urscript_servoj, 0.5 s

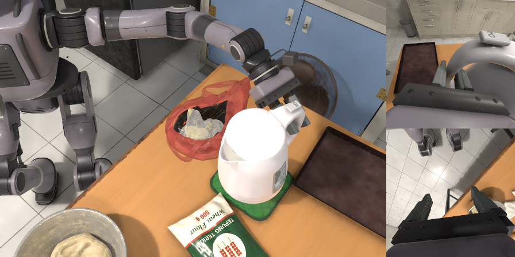R joints 121 -4 -81 78 -61 102 -93, 336 67 291, 0 0 -100, 0 100 0, 94. L joints 113 94 -88 72 -109 52 5, 443 769 283, 74 46 -49, 49 -87 -7, 23. Torso joints 266. Camera 885 479 915, -58 8 -81, 11 99 1
servoj([2.1111, -0.0632, -1.4157, 1.3537, -1.0579, 1.7804, -1.6270]) # right
rq_move(0) # right
servoj([1.9676, 1.6355, -1.5399, 1.2650, -1.9019, 0.9152, 0.0934]) # left
rq_move(192) # left
set_torso([0.266])

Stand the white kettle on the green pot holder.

servoj([2.1104, -0.0595, -1.4115, 1.3586, -1.0591, 1.7825, -1.6242]) # right
servoj([2.1302, 1.7505, -1.6095, 1.2315, -1.7929, 0.9538, 0.0001]) # left
rq_move(218) # left
